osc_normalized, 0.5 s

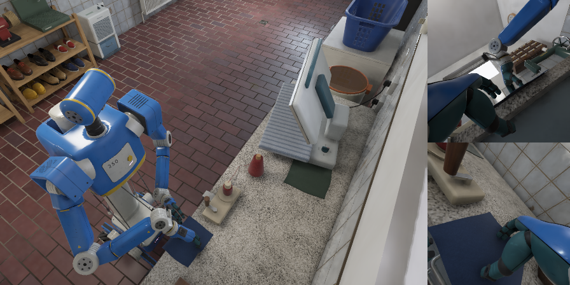R 524 -55 15, 1 0 -100, 97 26 1, 73, tips 15 2 124, 21 87 125, 4 92 125. L 416 16 -22, 94 -27 -23, -22 6 -97, 68, tips 15 -5 124, 21 -88 126, 4 -88 125. Base. Camera 874 -344 1256, -36 52 -77, 83 55 -1

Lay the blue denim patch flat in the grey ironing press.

[-0.017, -0.001, 0.000, 0.000, 0.000, 0.000, -0.35, -0.001, 0.032, 0.001, 0.000, 0.000, 0.000, -0.002, -0.023, -0.005, 0.005, -0.014, -0.004, 0.002, -0.012, -0.004, -0.42, 0.000, 0.000, 0.000, 0.000, 0.000, 0.000, 0.000, 0.000, 0.000, 0.000, 0.000, 0.000]
